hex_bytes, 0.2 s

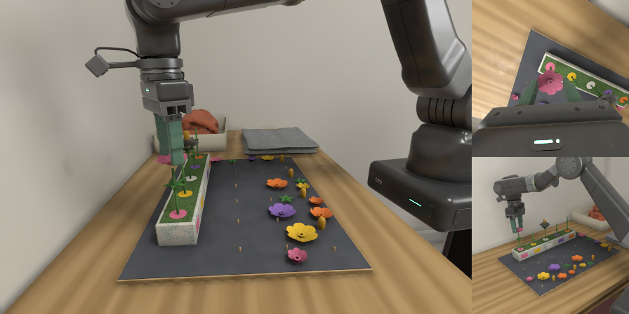R -116 132 415, 0 100 1, -52 0 85, 51. Camera 309, -1 33 95, 100 3 0

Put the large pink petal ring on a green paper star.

80A7F88298008008008AB
